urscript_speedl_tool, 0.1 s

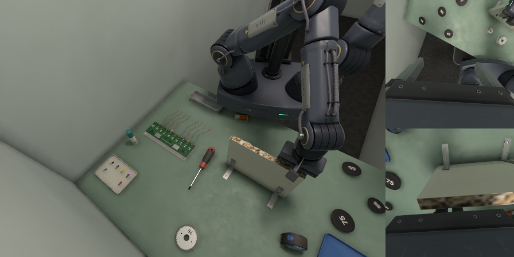R 272 625 251, 2 100 3, -81 0 59, 7. L 561 301 319, 0 100 0, -97 0 24, 110. Base. Camera 770, -6 82 57, 100 8 0

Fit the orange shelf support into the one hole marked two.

speedl(in_tool([0.000, 0.000, 0.000, 0.00, 0.00, 0.00]), a=5) # right
rq_move(244) # right
speedl(in_tool([0.000, 0.000, 0.000, 0.00, 0.00, 0.00]), a=5) # left
rq_move(0) # left
set_base([0.000, 0.000, 0.00])
